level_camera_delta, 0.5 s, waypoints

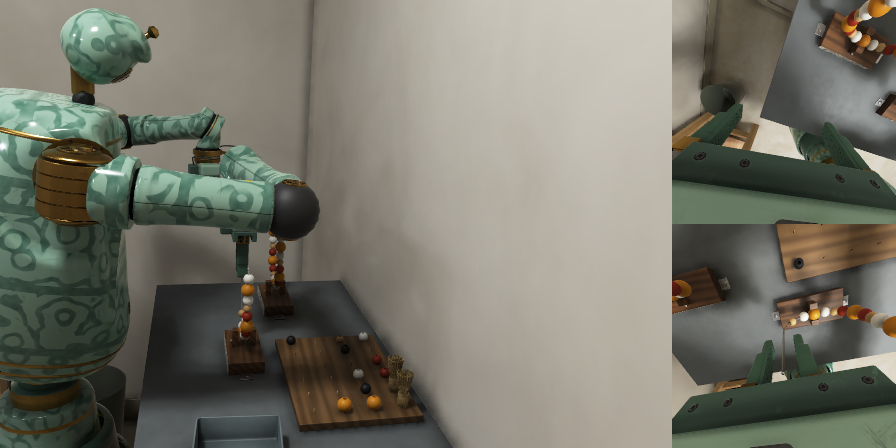R -171 416 1189, 0 100 0, 23 0 -97, 28. L -305 369 1493, 0 100 -1, 36 -1 -93, 110. Base. Camera 583, 1 25 97, 100 -6 0

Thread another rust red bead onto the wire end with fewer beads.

R500463500500500499505 L500500500 B500500500
